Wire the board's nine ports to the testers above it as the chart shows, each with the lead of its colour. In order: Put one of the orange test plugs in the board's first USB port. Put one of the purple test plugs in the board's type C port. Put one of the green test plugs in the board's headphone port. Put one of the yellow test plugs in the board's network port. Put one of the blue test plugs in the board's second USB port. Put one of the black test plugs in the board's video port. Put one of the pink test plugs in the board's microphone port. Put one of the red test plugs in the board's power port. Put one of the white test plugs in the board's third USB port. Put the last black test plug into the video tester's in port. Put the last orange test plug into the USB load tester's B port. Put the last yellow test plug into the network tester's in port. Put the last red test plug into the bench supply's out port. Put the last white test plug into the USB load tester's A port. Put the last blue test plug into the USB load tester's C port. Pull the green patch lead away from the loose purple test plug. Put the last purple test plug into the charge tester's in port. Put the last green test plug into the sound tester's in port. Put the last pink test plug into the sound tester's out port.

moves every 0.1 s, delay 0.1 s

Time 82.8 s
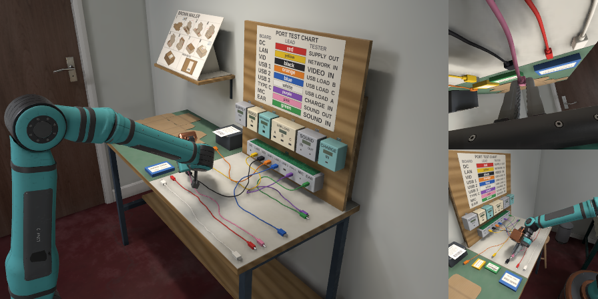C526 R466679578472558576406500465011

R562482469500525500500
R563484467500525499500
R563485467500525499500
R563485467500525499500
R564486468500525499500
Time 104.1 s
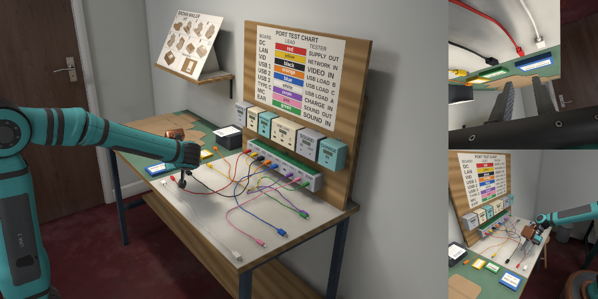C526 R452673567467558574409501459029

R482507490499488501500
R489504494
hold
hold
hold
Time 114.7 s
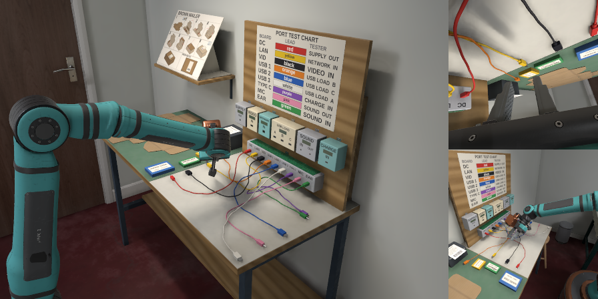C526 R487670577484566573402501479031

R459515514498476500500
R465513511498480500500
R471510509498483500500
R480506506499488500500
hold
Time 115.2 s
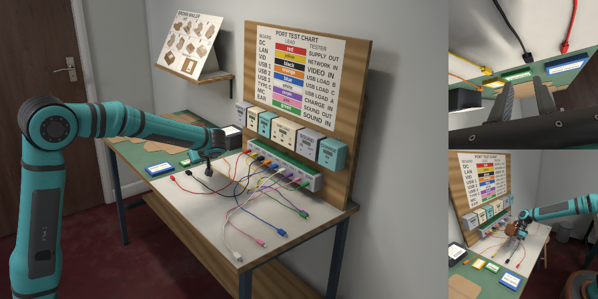C526 R471676582464568564413501450031

hold
R498500500
hold
hold
hold
R496507505499499501500
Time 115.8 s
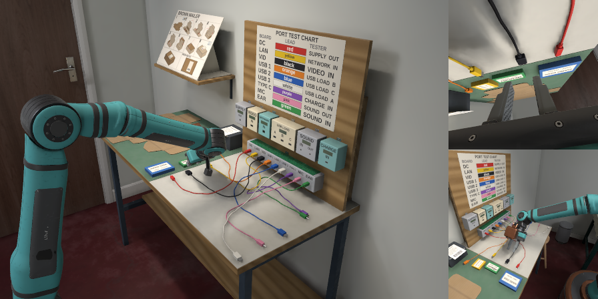C526 R469677583460568561416500445031

R492515510
R489525516499498501500
R487530518500497500500
R488529516
R491526512
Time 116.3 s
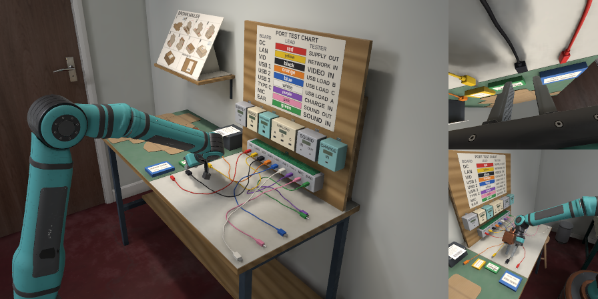C526 R465684588458568560418499443031

R495519506
R497513502
hold
hold
hold
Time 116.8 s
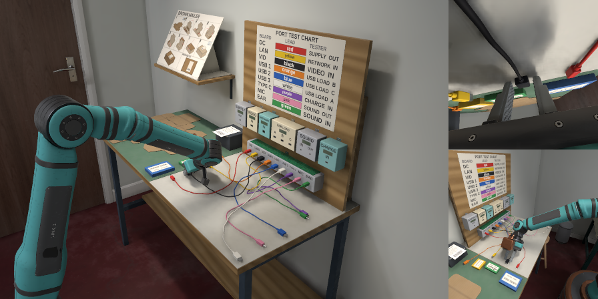C526 R464691590458568559418499442031

R500499500500500500469
hold
hold
hold
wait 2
R500489499501503500500
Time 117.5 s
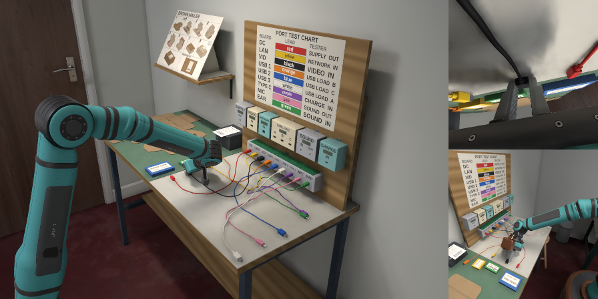C526 R464692590458568559418499442019

R501479500501508500500
R504466500501513499500
R507458500500517499500
R514454501500521499500
R519452501501523500500
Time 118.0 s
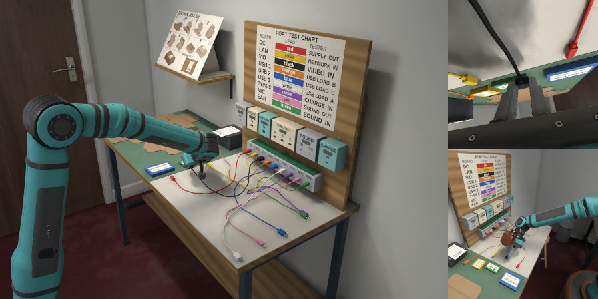C526 R465682591466568565411500454019

R525452502501524500500
R528452502501525500500
R531453503501525500500
R532452503501525499500
R532454503501525499500
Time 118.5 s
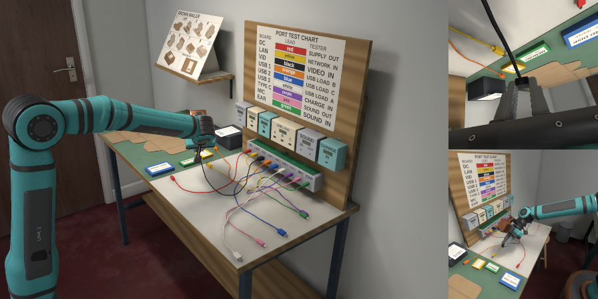C526 R476664592489568573401499485019

R532455503500525499500
R532459503500525499500
R532463503501525499500
R532470503501525499500
R533475503501525499500
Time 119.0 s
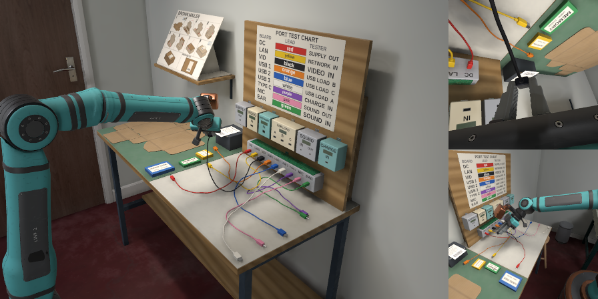C526 R489648593514568572402500519019

R533480503500525499500
R533482503500525499500
R532484503500526499500
R532484504500526499500
R533486505500525499500
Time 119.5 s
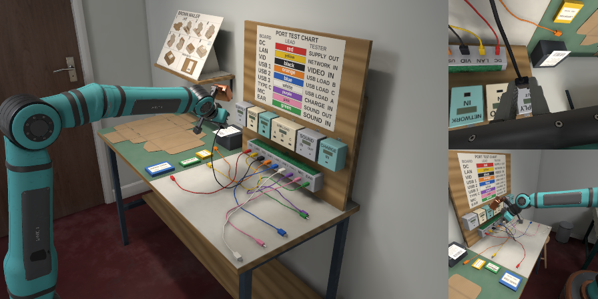C526 R501640595537568563414500551019

R535487507501525499500
R535492510501523499500
R533496512501521499500
R528500512500517499500
R522501511500514499500
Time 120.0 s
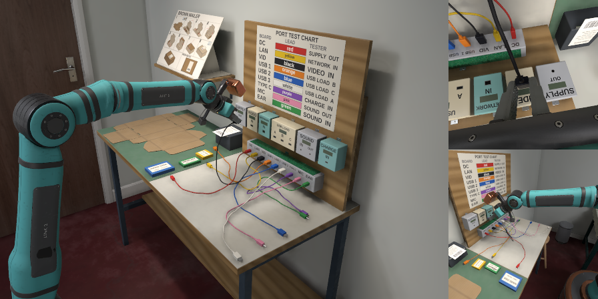C526 R515637599555567549434499575019

R514501507
hold
hold
hold
hold
hold
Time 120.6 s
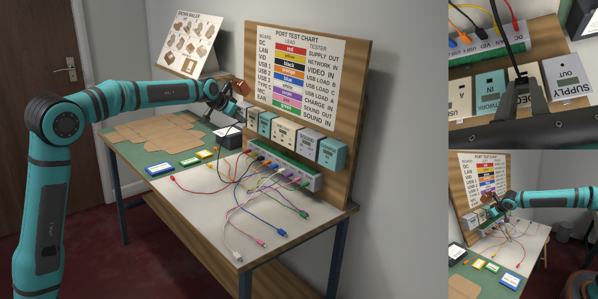C526 R519638602560567544442500581019

R500500500
R503506501
R506514503499501500500
R509521505
R509522506
R508516505
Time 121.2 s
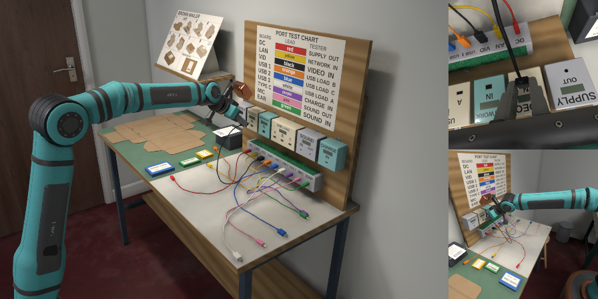C526 R522643603561567543442500582019

R507508504
R506503504
R506500504
R507499504
R508498504
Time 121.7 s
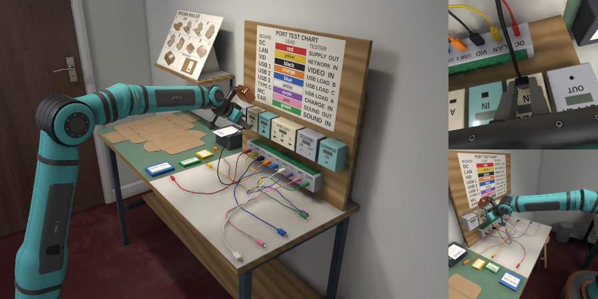C526 R524646605561567542442501582019

R509498505
R509498506
R508499505
hold
hold
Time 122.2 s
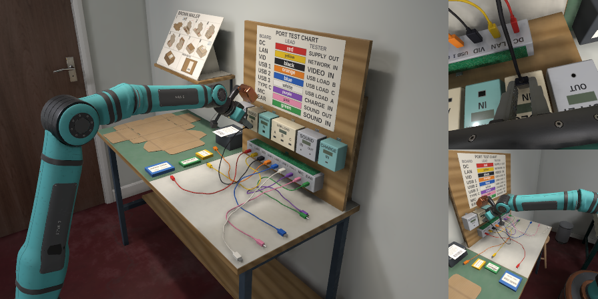C526 R526646606560568542442501582019

hold
R502499501
R500499499
R499499498
R498499498
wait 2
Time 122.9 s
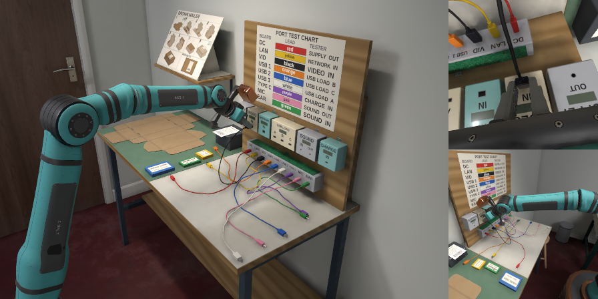C526 R526646606561567543442500582019

R498498498500500500512
hold
hold
hold
R498498498
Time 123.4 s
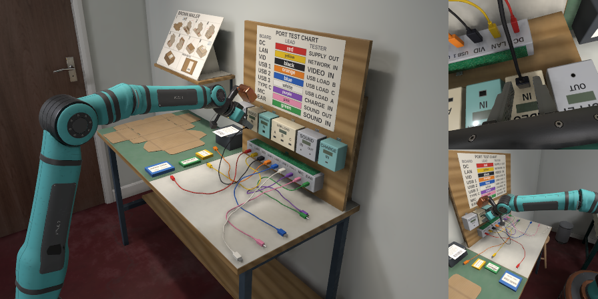C526 R526646606561567543442500582031

R491493494
R481488489500498500500
R465484486500495500500
R454486487500491500503
R451497498500485501500
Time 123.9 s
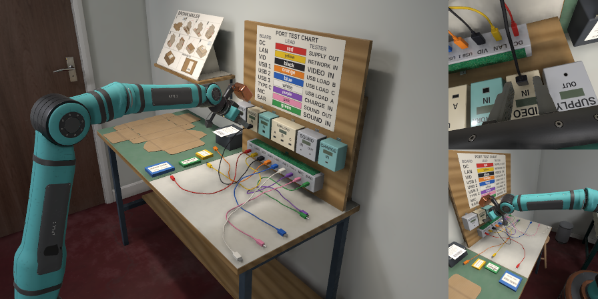C526 R519643603559567544440501580032

R456509512500480501500
R467519528500476501500
R476525538500474501500
R482527544500473500500
R483528545500473500503
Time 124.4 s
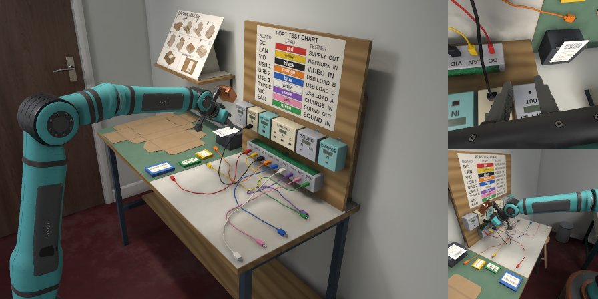C526 R505648610544568558420501560034

R481528543500473500500
R478531541500473501500
R475535539501473501500
R474541538501473501500
R476544535501475501500
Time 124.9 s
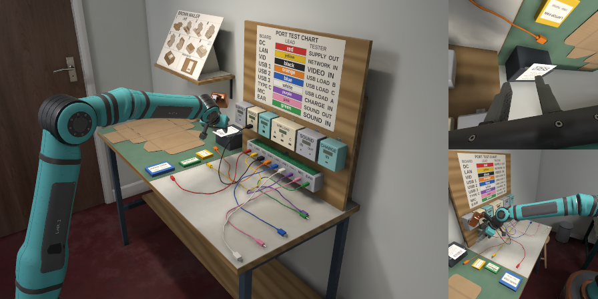C526 R496660627521569570404501528037

R479544531500478501500
R483539525500482501500
R487531519501486500500
R491519511501491500500
R495509505
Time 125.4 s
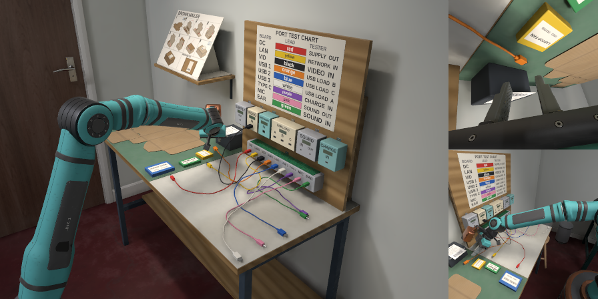C526 R489676638502569573400500502037

hold
hold
hold
R502505507
R504512516
R506521524
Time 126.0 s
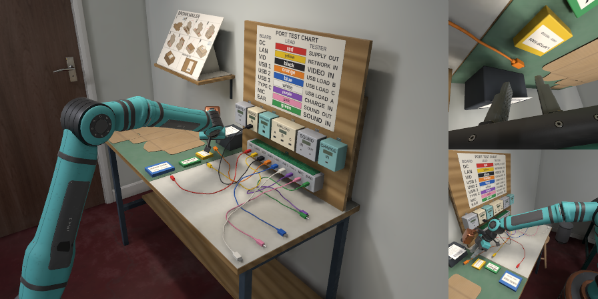C526 R488678639499568573400500499037

R506527527
R505526523
R503523517
R502517509
R501512503
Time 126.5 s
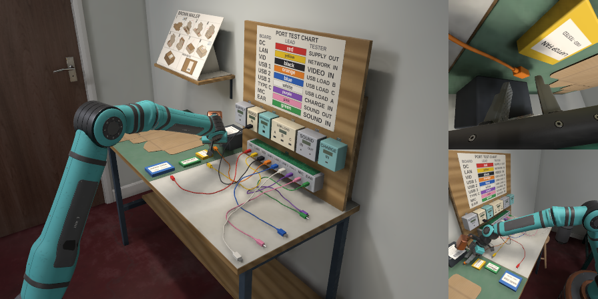C526 R490688648499568573400500499037

hold
R500502499
hold
R500499499500500500463
hold
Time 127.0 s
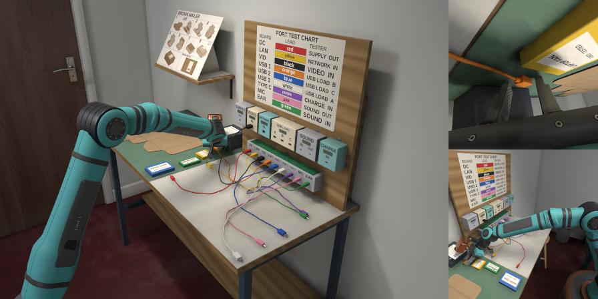C526 R490691649499568573400500499037

hold
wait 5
R500497499
hold
hold
R495490493500502500500
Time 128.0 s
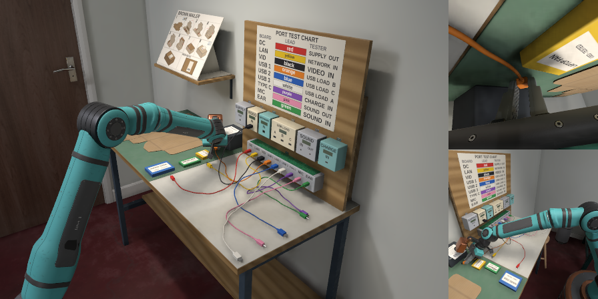C526 R490691649499568573400500499016

R491480488501504500500
R489465481501508500500
R491455475500511500500
R496448467500512500500
R500447458500512500500
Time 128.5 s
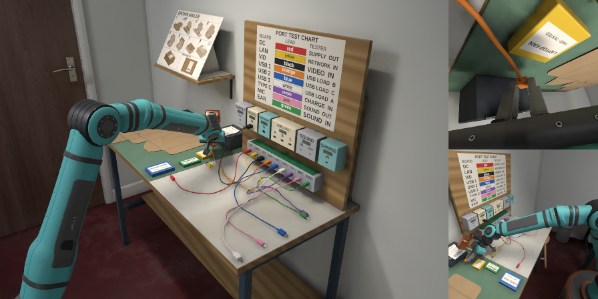C526 R488683645504568573400500506016

R503448451500512500500
R502451446500511500500
R500453443500511500500
R497455441500510500500
R496456441500510500500
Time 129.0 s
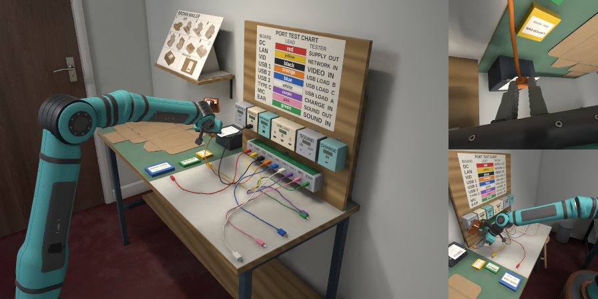C526 R488664627516568572402500522016

R496457440500510500500
R499458440500511500500
R504460440499512500500
R518465442499513500500
R531473444499514500500
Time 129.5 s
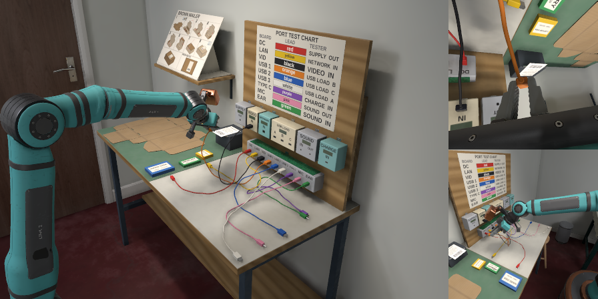C526 R488647603526567569406499535016

R544481448500515499500
R551486452500515499500
R555489455500516499500
R558491456500516500500
R559493457500516500500
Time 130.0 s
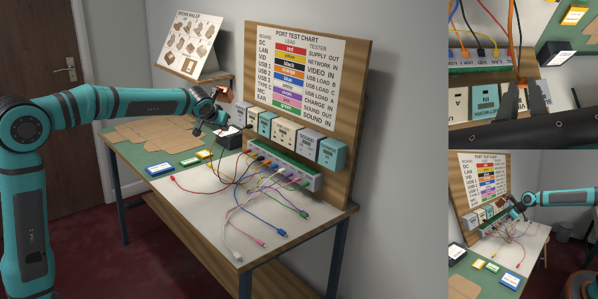C526 R504639584539568563415499553016

R559492457500516499500
R560493458500516499500
R560494461500516499500
R559497471500516499500
R555500481499515499500
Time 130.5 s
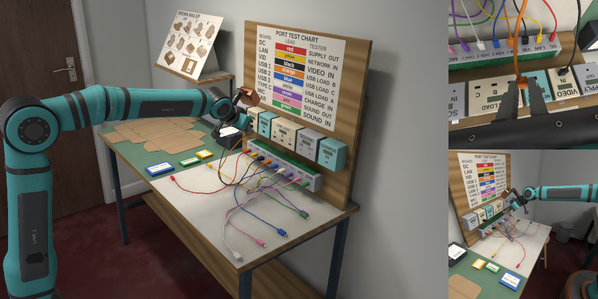C526 R527637567551567553428499570016

R547502492499513499500
R537503500500511499500
R523502503500507499500
R512500502
hold
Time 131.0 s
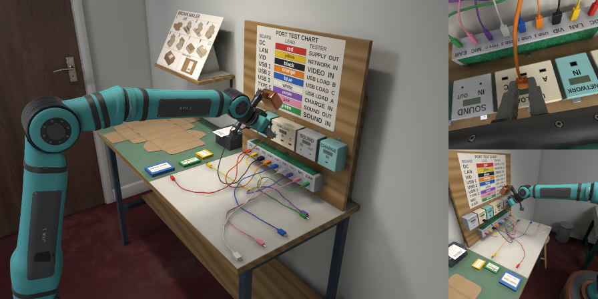C526 R545637564559567544441499581016

hold
hold
hold
R499499500
hold
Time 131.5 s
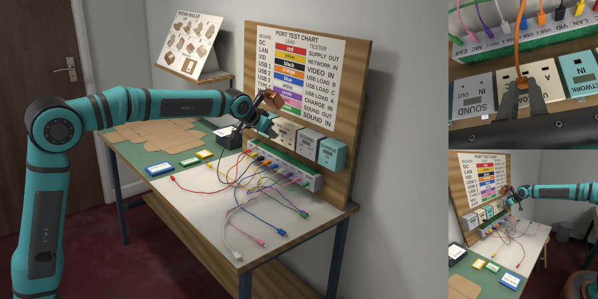C526 R546638564560567543442500581016

R498500501
hold
hold
hold
hold
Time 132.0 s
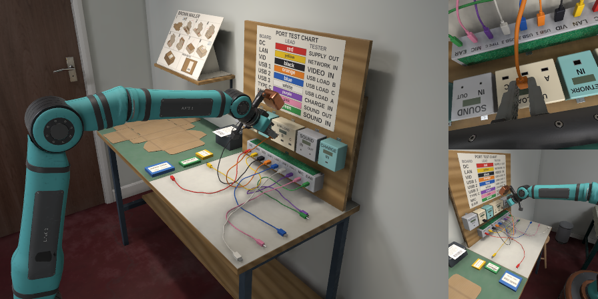C526 R546638564560567543442500581016

R502506503500500501500
R505513505499500501500
R508520507498500502500
R509521507
R508515506
R507508505500500501500
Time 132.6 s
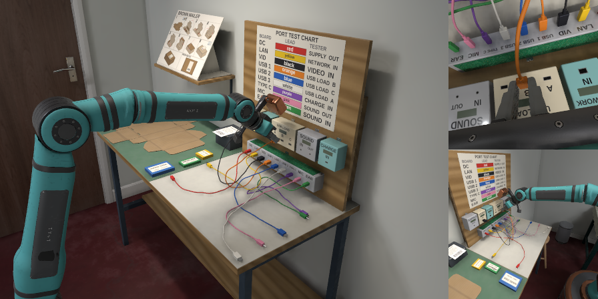C526 R549644566559569542442500581016

R506502504
R505499504
R506499505
R507499505
R508498506
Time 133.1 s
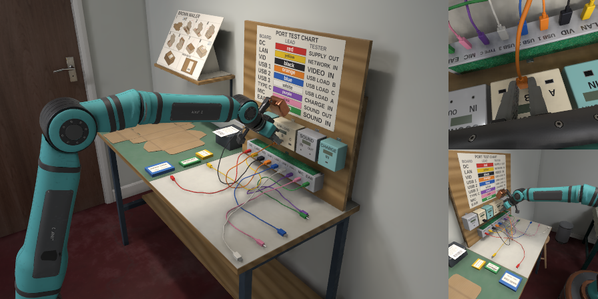C526 R551646568558570542442500581016

R509498507
hold
hold
R504499503
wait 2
R502499501
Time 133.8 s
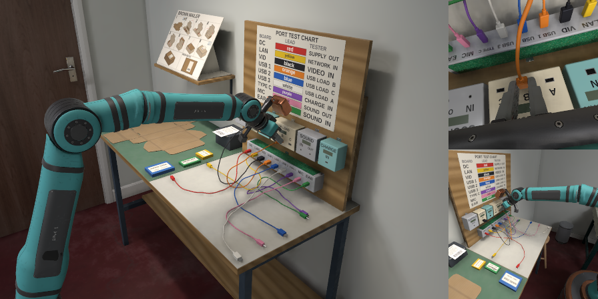C526 R553646569557571541442500581016

R499499500
R498499499
R497499499
hold
hold
hold
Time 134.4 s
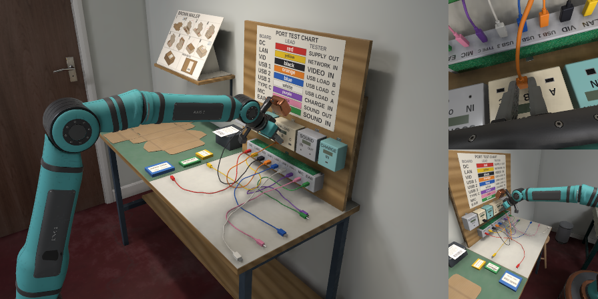C526 R553646569559569542442500581016

R498498499500500500512
hold
hold
hold
R494496497
R486490492
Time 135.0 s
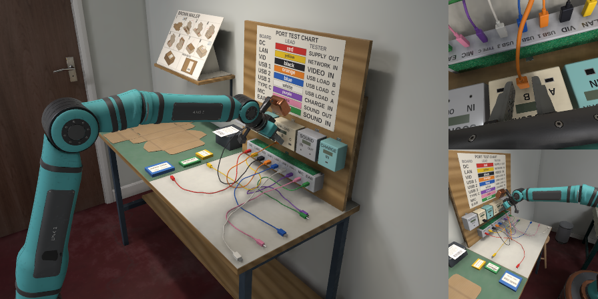C526 R552646569559569542442500581028

R473483487500498500500
R460479484500495500500
R448482485500491499497
R437490489501487499500
R431498494502483498497
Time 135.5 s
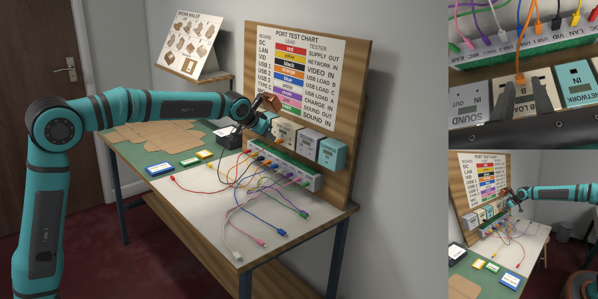C526 R542641564557569544439500579025

R427505498502481498500
R426509500502479498497
R426511502502478499500
R426513504503477499497
R427516507503477499500
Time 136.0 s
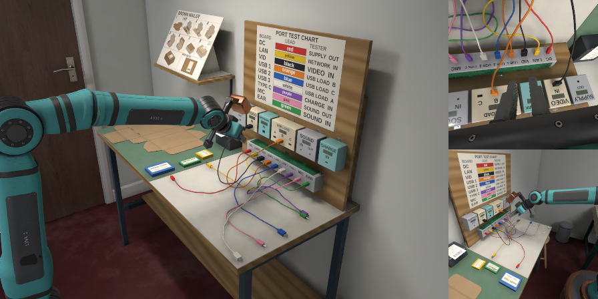C526 R514642563546566559421500561019

R432521512503476499497
R439527519503475499500
R447533526503474499497
R454538532504473499500
R459541535504473500500
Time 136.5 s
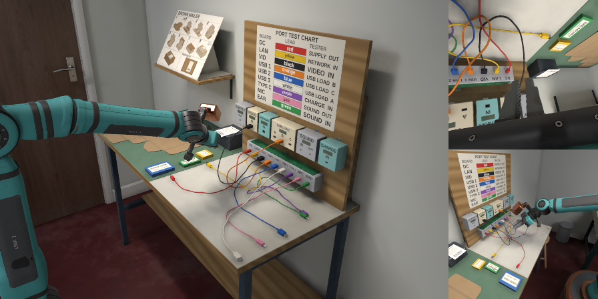C526 R487653569524563574405501530010

R463543538504474500500
R472544541504475501500
R485542547504477501500
R503536547503481501503
R521526544502487500503
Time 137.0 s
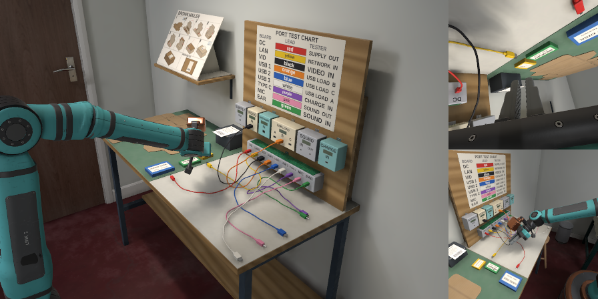C526 R475668583500559580400500500010

R529516536501493500495
R531508528501497500500
R523504519
R514501511
R506500504
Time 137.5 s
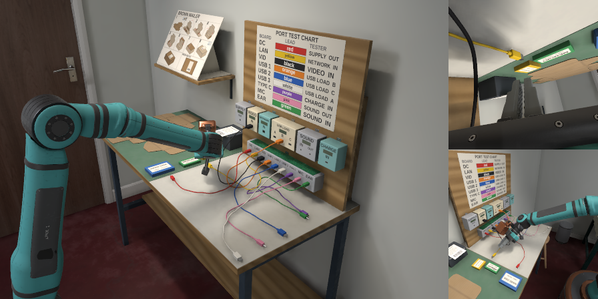C526 R484675597490558581401500488005

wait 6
R500499499
hold
hold
R499506505500499500530
R498515512
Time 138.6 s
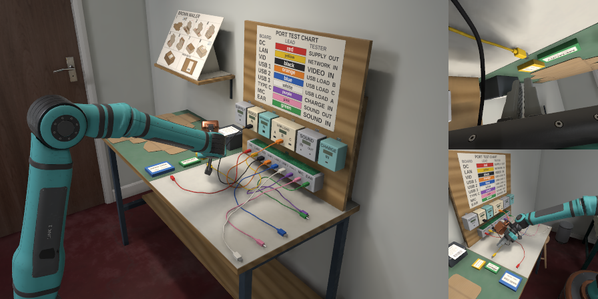C526 R486676598490558581401500488005

R497526518
R497531521
R497530518
R498526514
R499519508
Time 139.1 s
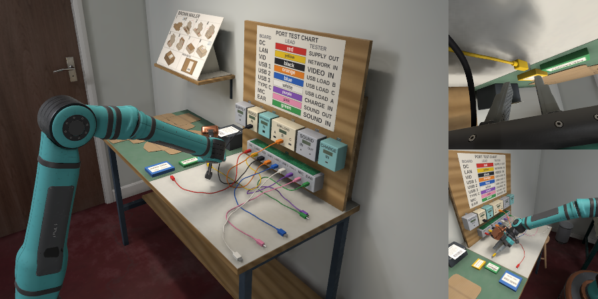C526 R485685605490558581401500487035

R499512503
R499507500
hold
hold
R499499500500500500465
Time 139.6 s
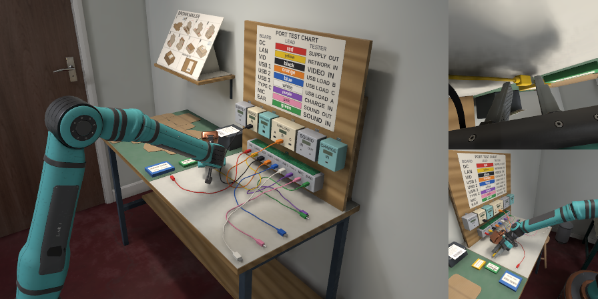C526 R485691607490558581401500487035

hold
hold
hold
hold
hold
R494490495500501500500
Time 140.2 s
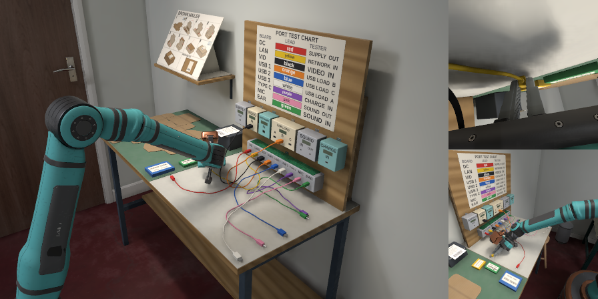C526 R485691607490558581401500487011

R486482489500502500500
R475472482500504500500
R466468476500505500500
R460464470499507500500
R459463466498510500500
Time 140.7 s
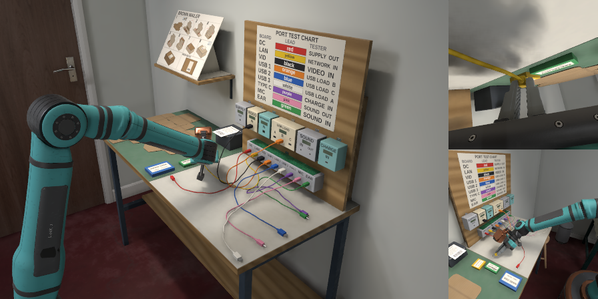C526 R477683601493558581400500491011

R472456467495514499500
R491450471492518499500
R511445478490521497500
R524445483489522496500
R530448487489522493500
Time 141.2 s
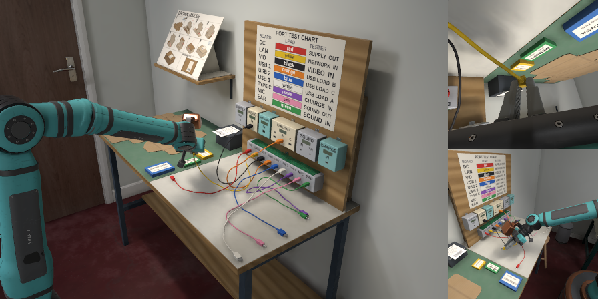C526 R471665590510565575401501512011

R533452489489521490500
R536462492490520487500
R537472495491519484500
R537482497493517481500
R536487499493515479500
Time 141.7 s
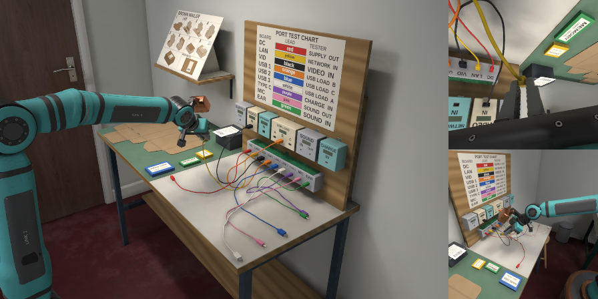C526 R485650587539571559409519537011

R534490500493513478500
R532492500493512478500
R530494501492510478500
R528494500491509477500
R526494501490508477500
